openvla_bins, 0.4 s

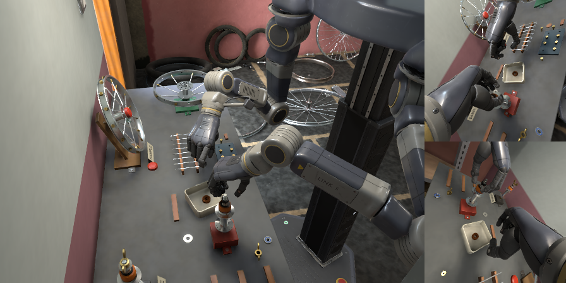R -16 62 955, -6 86 51, -33 46 -82, 19, tips 16 23 106, 17 71 107, 6 43 74, -10 40 66, -21 39 59. L 48 122 836, 0 77 64, 87 32 -38, 22, tips 15 -28 124, 21 -65 125, 4 -65 125, -12 -66 122, -27 -68 109. Base. Camera 1617, 0 -77 -64

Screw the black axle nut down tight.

128 128 128 128 128 128 51 128 128 128 128 128 128 128 128 128 128 128 128 128 128 128 107 150 102 128 128 128 58 128 128 128 128 127 128 128 128 128 128 128 128 128 128 128 128 128 128
